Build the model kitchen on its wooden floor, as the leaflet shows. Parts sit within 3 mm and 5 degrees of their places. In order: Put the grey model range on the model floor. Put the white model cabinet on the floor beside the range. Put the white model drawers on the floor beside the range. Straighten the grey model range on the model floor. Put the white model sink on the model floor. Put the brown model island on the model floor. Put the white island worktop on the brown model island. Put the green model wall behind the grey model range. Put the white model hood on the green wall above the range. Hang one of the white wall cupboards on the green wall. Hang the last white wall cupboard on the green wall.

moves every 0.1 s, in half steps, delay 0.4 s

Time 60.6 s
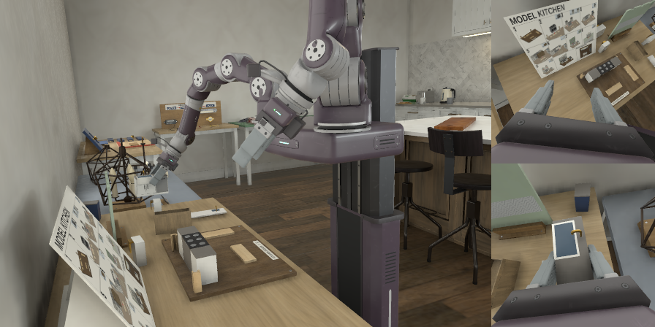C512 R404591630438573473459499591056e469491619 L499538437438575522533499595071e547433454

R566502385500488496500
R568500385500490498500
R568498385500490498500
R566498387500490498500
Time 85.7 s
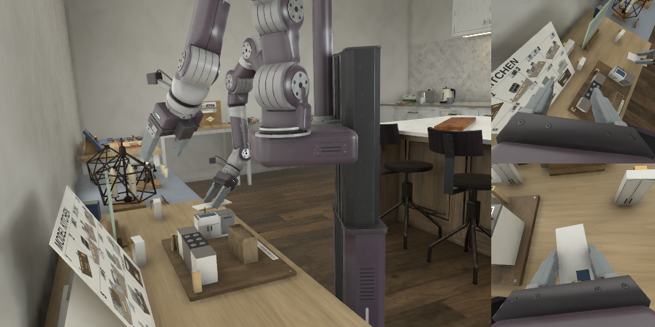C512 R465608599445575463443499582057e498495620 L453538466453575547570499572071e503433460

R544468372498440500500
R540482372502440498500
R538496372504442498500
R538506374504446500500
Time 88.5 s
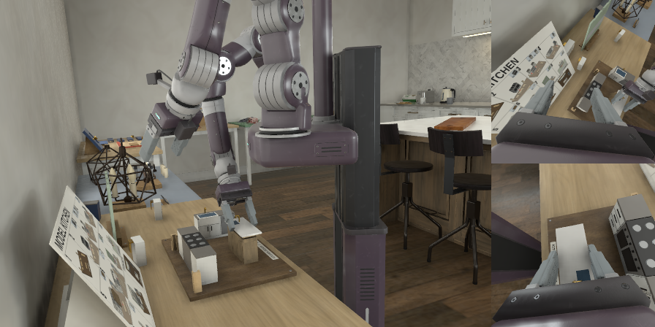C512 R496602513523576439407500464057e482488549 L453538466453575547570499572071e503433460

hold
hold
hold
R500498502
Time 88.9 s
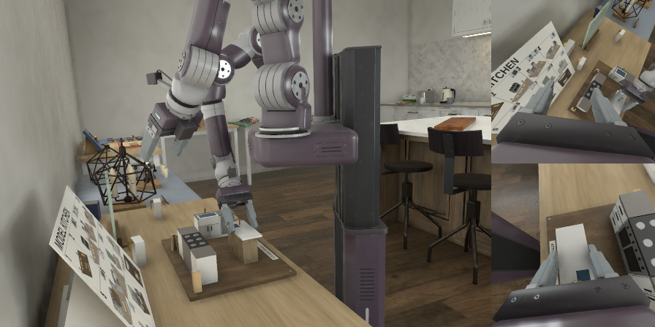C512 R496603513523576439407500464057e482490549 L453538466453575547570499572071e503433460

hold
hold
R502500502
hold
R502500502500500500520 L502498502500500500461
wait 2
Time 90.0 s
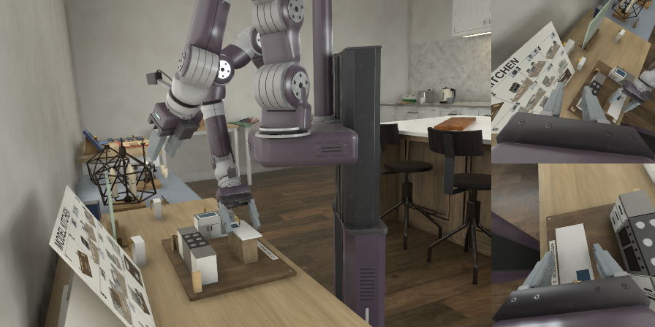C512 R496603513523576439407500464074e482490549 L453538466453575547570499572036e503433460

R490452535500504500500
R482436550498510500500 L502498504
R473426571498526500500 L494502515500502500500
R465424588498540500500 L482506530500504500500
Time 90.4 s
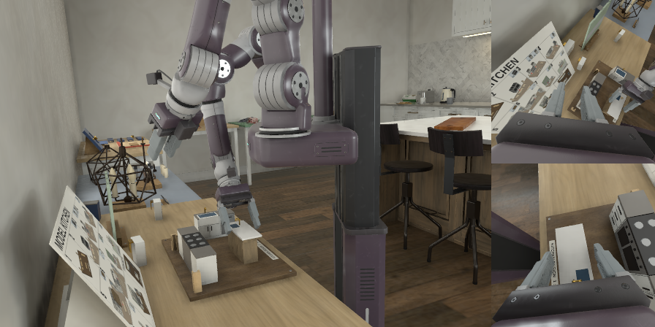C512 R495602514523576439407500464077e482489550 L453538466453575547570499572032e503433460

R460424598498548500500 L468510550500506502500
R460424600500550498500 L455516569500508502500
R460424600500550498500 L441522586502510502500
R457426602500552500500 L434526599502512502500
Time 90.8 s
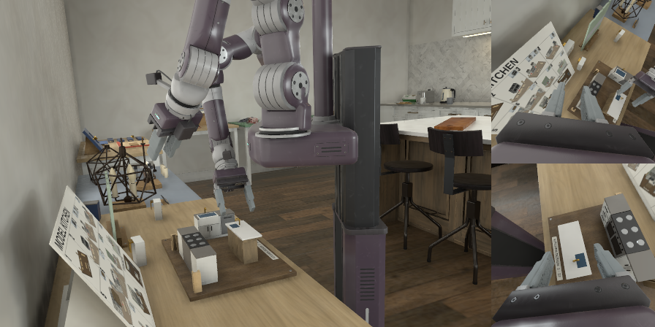C512 R492592521520576438405500470077e482477561 L453538466453575547570499571032e503434460

R457426602498552500500 L429526604502514502500
R457424602498552498500 L429526606502514502500
R457424604500550498500 L429526606504512502500
R457424606500550500500e552438522 L429526606504512502500e462524528
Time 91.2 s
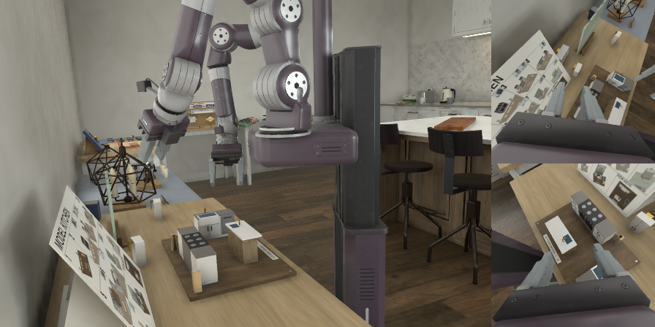C512 R483574545494575434400500509077e489461583 L443542480456575550574499567032e495436464

R459426604500550500500e542444515 L427526606503512504500
R462430598498548500500 L429526606503514504500
R465438586500542500500 L429528606502514502500
R473450571500536502500 L429528604502512502500
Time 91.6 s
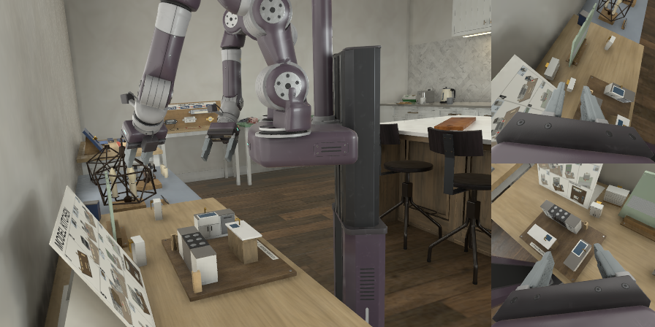C512 R473558566470575441410500545077e503447593 L428548502461574555581499559032e481443473

R482462550500526502500 L427526604504512502500
R488474533500516500500 L427524602504512502500
R494486517500508500500 L431524600504512502500
L434524597503512504500
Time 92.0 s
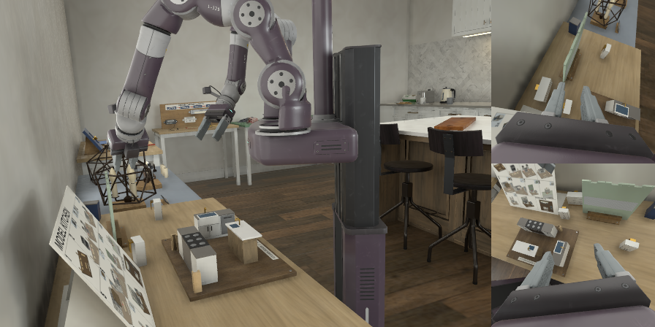C512 R466545585454574452428501569077e511437594 L415554521465573559586499552032e469454485

L444520582502510504500
L454514567502508502500
L466508548502506502500
L478506530502504502500
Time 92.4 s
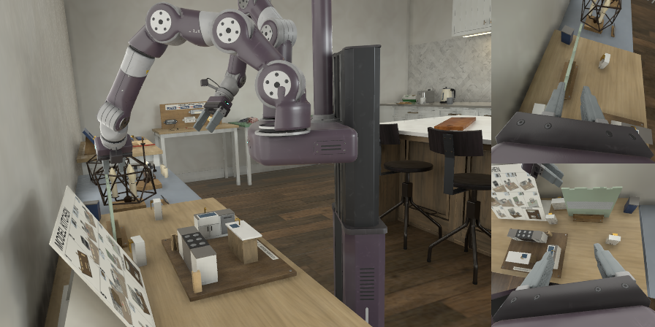C512 R462538595446574460440500580077e514434592 L400560543471572563590498544032e458467496

L490502515
hold
hold
hold
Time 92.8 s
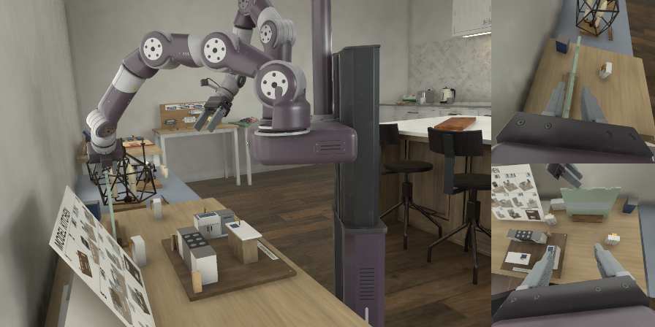C512 R462538596446574460441500581077e515434592 L388565560476572566593499536032e452479504

hold
L500498498
R503496494
hold
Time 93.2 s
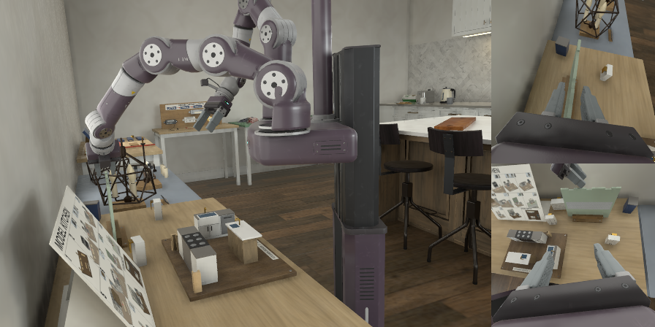C512 R462538595446574460441500581077e514434592 L386566563476571566594499535032e451481505

hold
hold
L502510504
L501524510
L498538520
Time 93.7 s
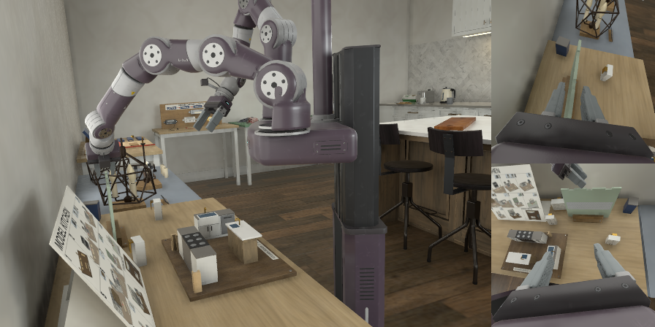C512 R462538595446574460441500581077e515434592 L386566563476571566593499536032e451482505

L493544527500500502500
L493542527
L493536521
L494524515
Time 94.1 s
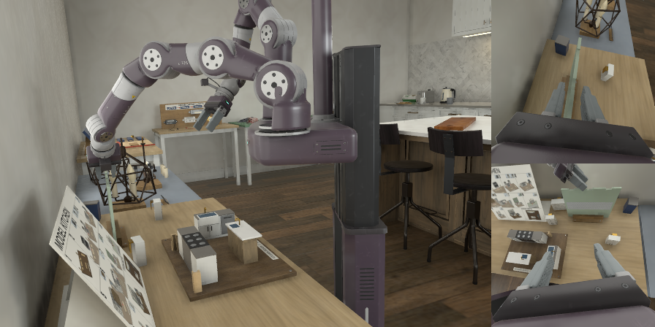C512 R462538595446574460441500581077e515434592 L386569564476571566593499535032e451484506

L499516510
hold
hold
hold
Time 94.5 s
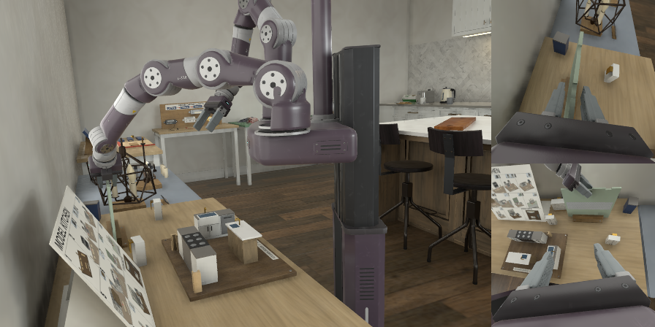C512 R462538595446574460441500581077e515434592 L384578570476571566594499535032e450495509

L502498498500500500468
hold
hold
hold
hold
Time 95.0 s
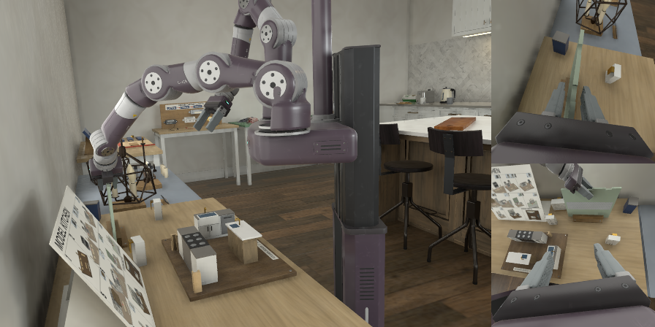C512 R462538595446574460441500581077e515434592 L384579571475571566594500535032e450498510

hold
L502482496
L502464496
L505444495
L514438486498502500500
L537442460494504497500
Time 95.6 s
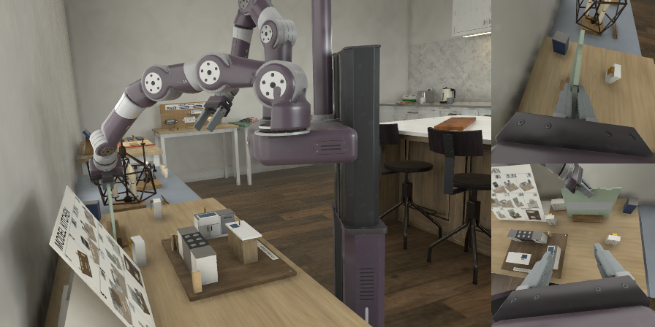C512 R462538595446574460441500581077e515434592 L384579571475571566594500535012e450498510

L560452435491504495500
L579462415491502495500
L588466406492502497500
L592474402498500498500
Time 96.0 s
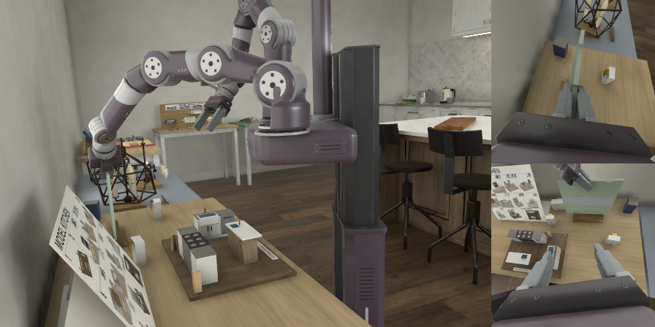C512 R462538595446574460441501581077e515434592 L385571570476572565594500535012e451488509

L594480405502500500500
L594486403504500500500
L594490405504500500500
L596490403
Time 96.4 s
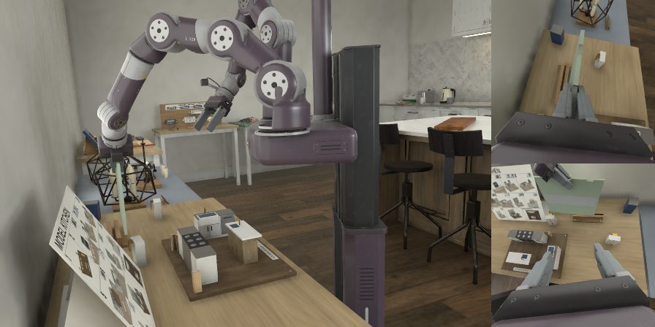C512 R462538595446574460441501581077e515434592 L401561552478576561594500534012e457468502

L596488405502498498500
L596488405500500498500
L594488405498500498500
L592488406
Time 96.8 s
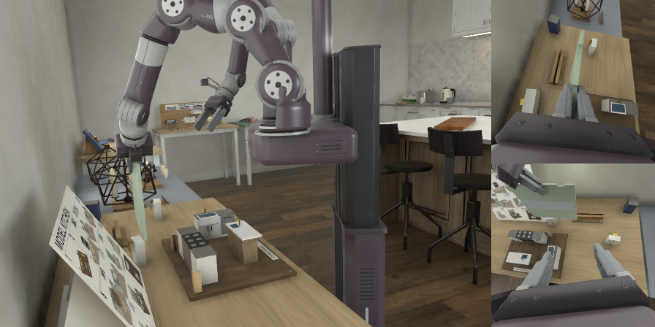C512 R462538595446574460441501581077e515434592 L421558532476574563594500535012e467457490

L587492414498500498500
L568510434
L543528459
L521536480498502500500
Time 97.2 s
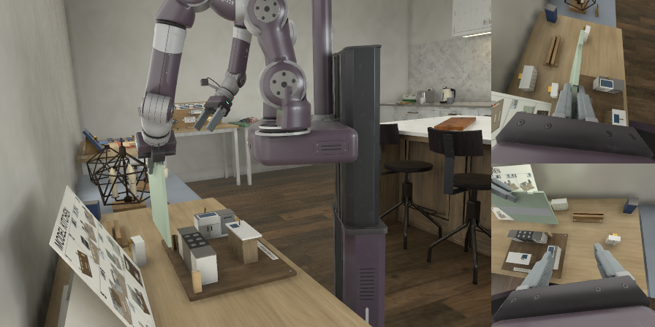C512 R462538595446574460441501581077e515434592 L437556515476574563593500535012e477449478

R500500500 L507532493
L502518498
hold
hold
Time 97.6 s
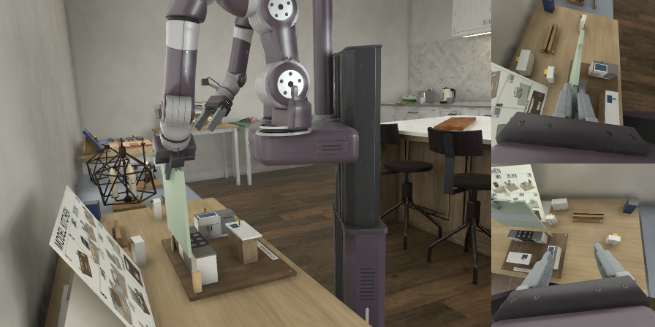C512 R463538595446574460441500581077e515434592 L451558501477574563593499536012e482448468

hold
hold
hold
L500498500
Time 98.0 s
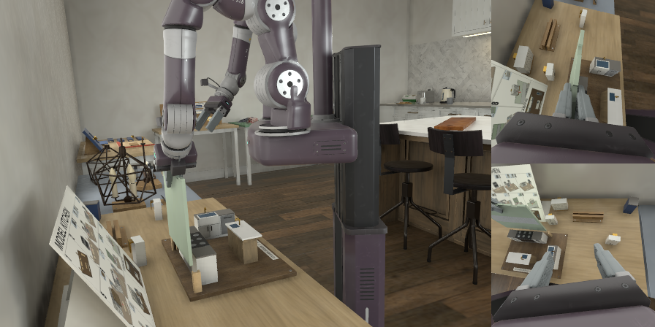C512 R462538595446574460441500581077e515434592 L452562500477575563594499535012e480452467

hold
hold
L502498500
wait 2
L504498500
L507498505
L511500507500498498500
L511500507
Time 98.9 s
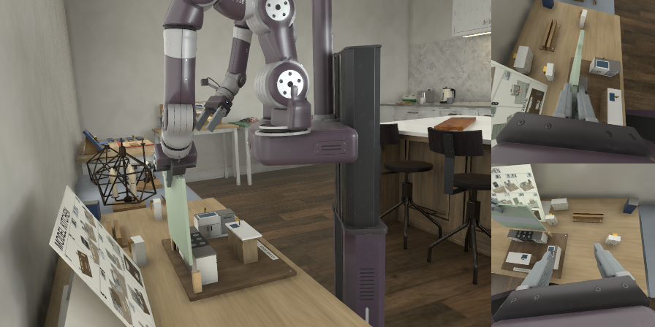C512 R462538595446574460441500581077e515434592 L452562500477575563594500535012e480452467

L509500505
L508504503
L504508500
L500510502
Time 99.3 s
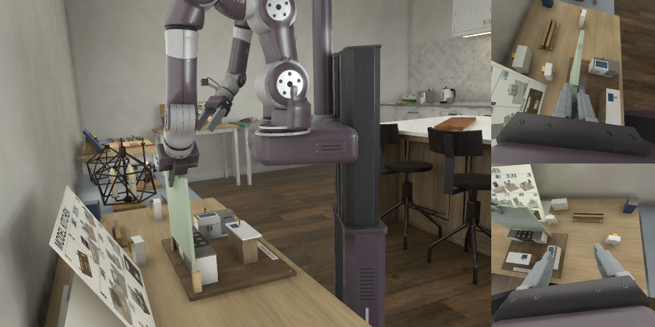C512 R462538595446574460441500581077e515434592 L453562501477575562593499535012e480452468

L500508504
L499506506
L499504508502500500500
L499502508
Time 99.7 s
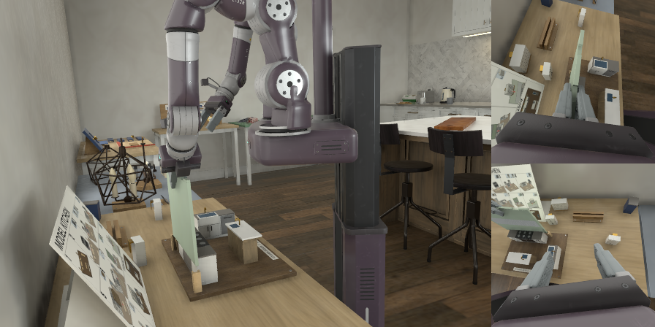C512 R462538595446574460441500581077e515434592 L454564502477575562593499536012e480453468

L502504504
L502506498504500502500
L503508494
L503508494504500500500
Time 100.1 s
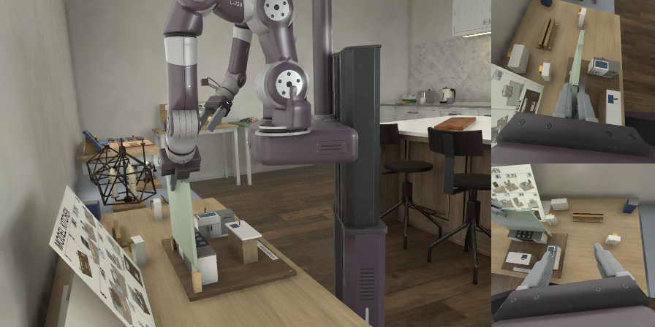C512 R462538595446574460441500581077e515434592 L454566503477574563593498536012e479454469

L505508495504500500500
L505506493
L505504495
L502502496500500500500
